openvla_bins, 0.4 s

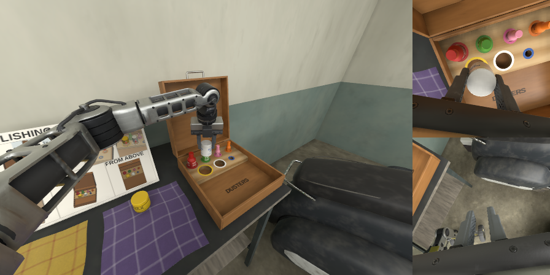R 404 102 190, 8 64 76, 97 13 -21, 22. L 0 32 551, -1 77 64, 100 -2 5, 43. Base. Head 15 30. Camera 452, 0 -86 -50

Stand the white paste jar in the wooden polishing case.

128 128 128 128 128 128 50 172 144 160 128 128 128 76 128 128 128 128 128
